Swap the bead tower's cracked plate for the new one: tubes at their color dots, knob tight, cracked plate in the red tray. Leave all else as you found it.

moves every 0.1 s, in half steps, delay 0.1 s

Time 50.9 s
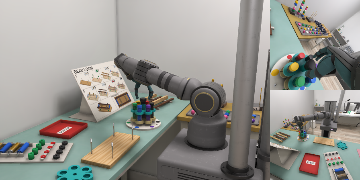C513 R511588580501600500600499490048t513509605i518570606m503569605e511543505

hold
hold
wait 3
R501498503
hold
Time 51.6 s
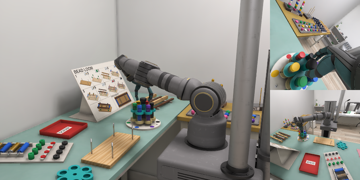C513 R511590579500600500599500486048t513509605i518570606m503569605e513544507

hold
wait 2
Rt500505500i500495500m500495500
Rt500511500i500489500m500489500
Rt500511500i500488500m500489500
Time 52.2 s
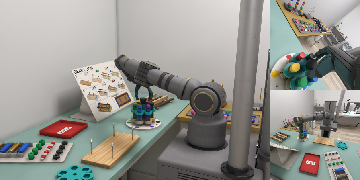C513 R511590580500600500599500486046t513510605i518569606m503569605e513544508

Rt500510499i500494499m500497500
Rt502522494i499487497m500494498
Rt503535485i499479492m500489495
R500500500500494500500t504536483i499477491m500488495
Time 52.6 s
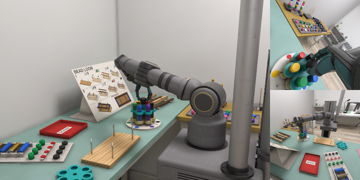C513 R510590580500600500599500486030t513518605i518560605m503561605e513544508

R503500499500484500500t504536484i499475491m501485496
R503500499500464500500t503535485i499477492m501486496
R500500500500442500500t502533486i500478492m501487496e463480431
R500502500501418498500t501529490i501482495m501490497
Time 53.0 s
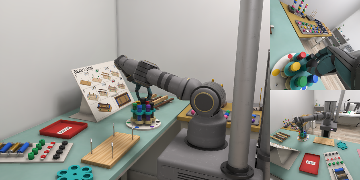C513 R510590580500600500600500494027t514519604i516559605m503560605e511543505

R500500500501394498500t500522493i501487497m501493498
R500500500501378498500t499518495i500490497m501494498
R500500500501368498500t499514497i499492499m501495499
R500502500501366498500t499512498i499494499m500496499
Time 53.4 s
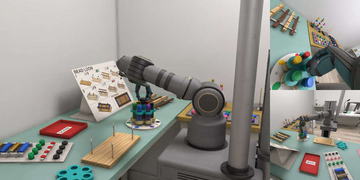C513 R510590580500600500588500547028t513519604i518559605m503560605e505536489

R501502498500366500500t500512498i499495499
R501504498500368500500t500516496i500493498
R502504497500372500500t500518495i500491497m500495498
R501504498502380501500t500522494i499488497m501493498
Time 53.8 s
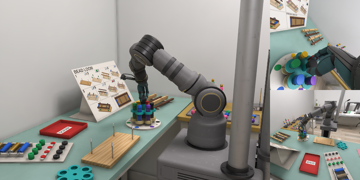C513 R510590580500600499529501596029t513518605i518559605m503560605e515516481

R503500499502390501500t500526492i499484496m501491498e652430568
R502498501503396499500t501531488i499479494m501488497
R502498501503394499500t501532487i499478493m501487496
R503498504502384501500t501531488i498479493
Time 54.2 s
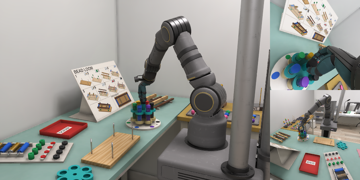C513 R510590579501600499464501593028t514520604i519560605m503561605e539502491

R503498504501374503500t502529489i498481494m500488496
R503498504500368504500t502526491i498483495m500489497
R503498504498366503500t501522493i499485496m500491497
R502498505498366503500t501519495i499488497m501493498
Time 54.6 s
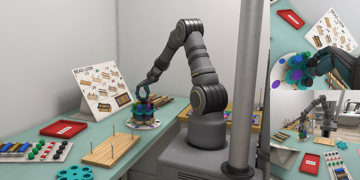C513 R510590579502600500412502548028t513520604i518559605m503560605e552504503

R503498504499366502500t500517495i499490497m501494498
R503498504499366502500t499515496i499492498
R503498504497374501500t498514497i499493499m501496499
R503498504497388501500t499519495i499490497m500494498
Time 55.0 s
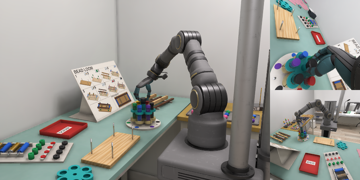C513 R510590579501600501404501473029t514518604i518559605m503560605e553517517

R503498504497418501500t499524493i499486496m500492498
R503498504498452499500
Rt499524492m501492497
hold
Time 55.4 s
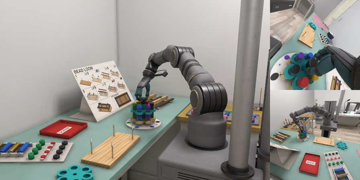C513 R511590579500600500431500427028t514519604i518559605m503560605e549532526

hold
Rt498523493
Rt498517495i500489497m500493498
Rt499506499i500496499m500498499
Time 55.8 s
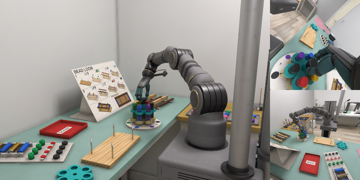C513 R511590579501600500433501425028t514519604i518560605m504560605e548533527

R499498502t500499500i500501500m500501500
Rt500499500i499501500m500501500
R500498500500506500500t500499500i499502500m500502500
R500498500499530502500t500498500i500502500m500503500
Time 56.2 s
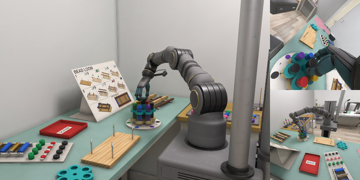C513 R511590579501600500433501426032t515517605i518561605m504562605e548533527

R500498500499560502500t499494500i500506500m500506500
R500498500500594500500t498493500e523408446
R500500500500618500500t498495500
R500498500500632500500t499498500
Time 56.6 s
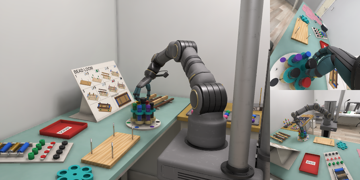C513 R510590579500600500411500454043t514511605i518567605m503567605e551524523

R501500498500636500500
R501500498500636500500t500501500
R501502498500636500500
R502502501500634500500
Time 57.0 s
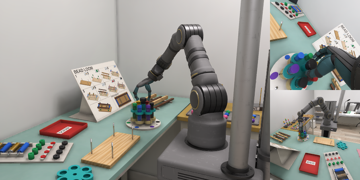C513 R510590579501600500405501531044t513511605i518568605m503568605e553508508

R502502501500630500500
R499500502502620501500
R496500503502608501500
R496500503502602501500
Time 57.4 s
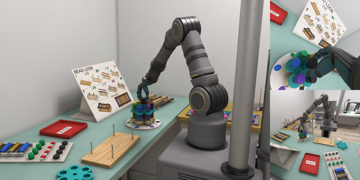C513 R511590579500600498451502587044t513511605i518568605m503568605e547502496

R498500503501610498500e342558426
R499496506502622497500
R494488506505632496500
R493486505506636494500
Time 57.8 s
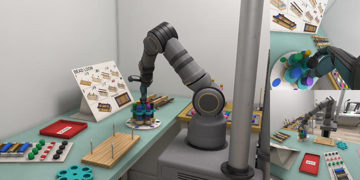C513 R511591579499600497514503599044t513511605i518568605m503568605e525509485

R494492503503638495500
R499498502500638496500
R502502501499638497500
R503502499499634497500
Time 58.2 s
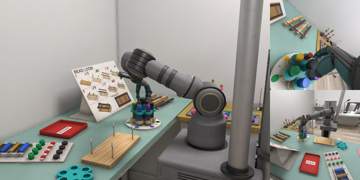C513 R510589580499600500581501559044t513511605i518568605m503568605e506531484

R503502499499622497500
R504500497499602497500
R504500497498566499500
R503498499498534499500
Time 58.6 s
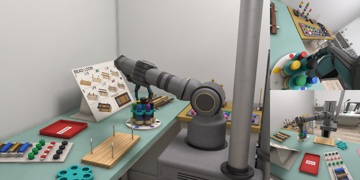C513 R510590580500600500600500495044t513511605i518568605m503568605e510543503

hold
R500500500
hold
hold
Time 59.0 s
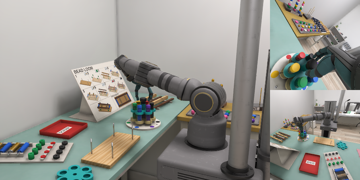C513 R511590580501600500599499486044t513511605i518568605m503568605e513545508

hold
Rt500503500i500497500m500497500
Rt500505500i500495500m500495500
R500500500502500501500i500495500m500495500
R500500500502496501500t499505500i500495500m500495500
R500500500502472501500t499504500i500495500m500495500
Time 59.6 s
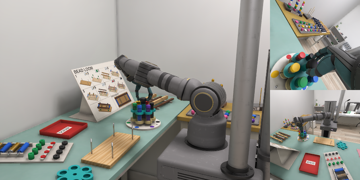C513 R511590580500600500599500486035t513515605i518563605m504563605e513545508

R499498502500440500500t500501500i500499500m500499500
R498498499500406500500t500506499i500497500m500499500e453460396
R498498499500382500500t501513497i500493498m500497499
R499498497501370498500t501518495i499489497m500495498
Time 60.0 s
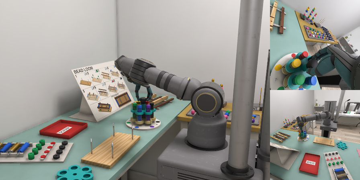C513 R510590580499600500598501522031t513517605i518561605m503561605e508541499

R501498498501364498500m500494498
R501498498501362498500t500519495i499488497m500492498
R502498497503362499500t500518495
R504500497502362501500
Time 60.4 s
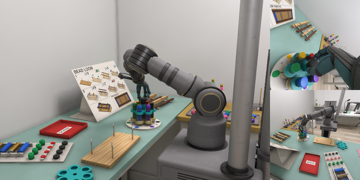C513 R510590580500600499554501584028t514519604i517559605m503560605e508527482

R504502497502366501500t499518495m501494498
R504500497502376501500
R501496498503390499500t497516496i500490498e652436568
R503494499503396499500
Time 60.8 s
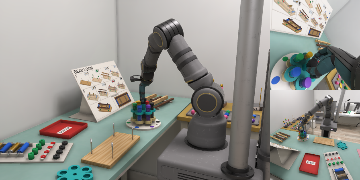C513 R510590579500600498481502598028t515519604i518560605m503560605e530506487

R502494501503392499500t497516496i500488497
R503494502502384501500e579510564
R503494504501374503500
R503494504500368504500
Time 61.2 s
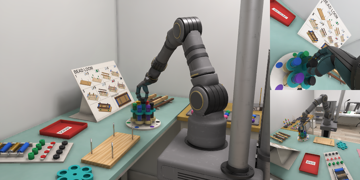C513 R510590579502600500427502568028t513519604i519559605m504561605e549502497

R503494504500364504500
R504496505500362504500i499490498
R504496505498362503500
R504496505499364502500t500516496i499492498
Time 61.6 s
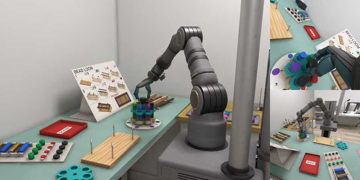C513 R510590578501600501400501496029t513518604i519558605m504560605e553510511

R503496504499376502500t499515497m500495499
R503496504500396500500t499514497i499493498
R503496504500430500500t498513497
R501496503t498512497
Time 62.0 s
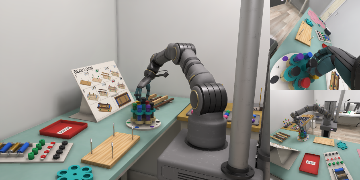C513 R511590579500600501426500433029t514518604i518559605m504560605e550527524

Ri499493499m500495499
Rt497511498
hold
hold
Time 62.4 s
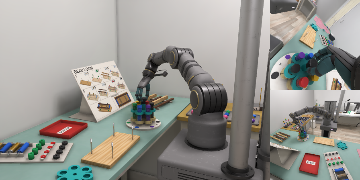C513 R511590579500600501433500426029t514518604i518559606m503560606e549532526

R499496502498500499500t499506499i500496499m500497499
Rt500501500i500499500m500499500
Rt500499500i500501500m500501500
R499498502500506500500t500499500i500502500m500502500
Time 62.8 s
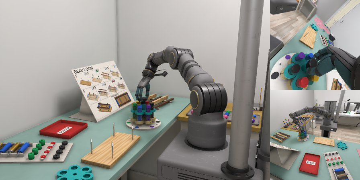C513 R511590579500600500433500426031t514517605i518560606m503561606e548533526

R499498502500530500500t499498500i500503500m500503500
R499498502500560500500t499498500i500503500m500503500
R500496500499594502500t499494500i500507500m500506500
R500498500499618502500i499505500
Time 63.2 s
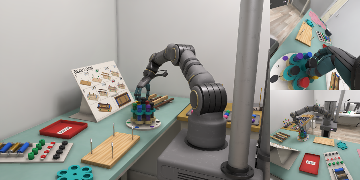C513 R510590579500600500419500441036t514515605i519563606m503564606e550528525

R501498498500630500500t499497500e514396416
R501498498500636500500
R500500500500636500500
R500500500500636500500
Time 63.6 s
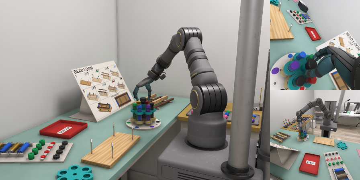C513 R510589579500600500401500511044t513511605i518567606m503568606e553511512

R500502500500634500500
R500502500500630500500
R500502500502620501500
R496500503502608501500
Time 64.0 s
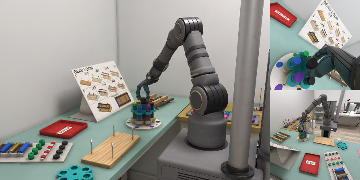C513 R511590579501600498437502578044t513511605i518567606m503568606e550502498

R496500503502602501500
R498500503501610498500
R499496506502622497500e323596423
R496488507503632495500
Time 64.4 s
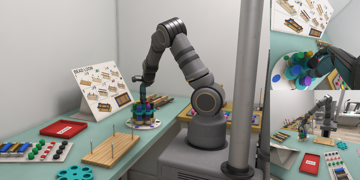C513 R511591579498600497495503600044t513511605i518567606m503568606e533504488

R494486506505636496500
R494490503503636495500
R497498501500638496500
R500502500500638496500
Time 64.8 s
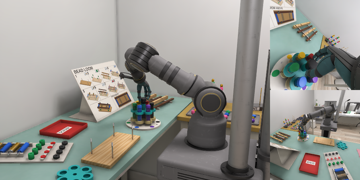C513 R510589580498600500567501574044t513511605i518567606m503568606e509525482

R502502501499636497500
R503502499499622497500
R504500497498602499500
R504500497498566499500
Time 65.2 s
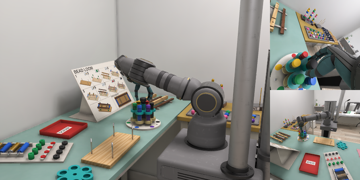C513 R510590580500600501600500507044t513511605i518567606m503568606e508541498

hold
hold
hold
hold
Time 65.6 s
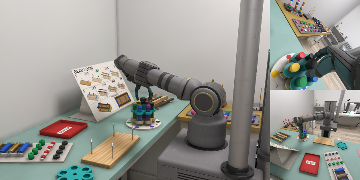C513 R511590580500600500599500486044t513511605i518567606m503568606e513544507

Rt500504500i500497500m500496500
Rt500506500i500495500m500494500
Ri500495500
R500500500500496500500t500505500i500494500m500494500
R499500502500472500500t500502499i500498499m500498499
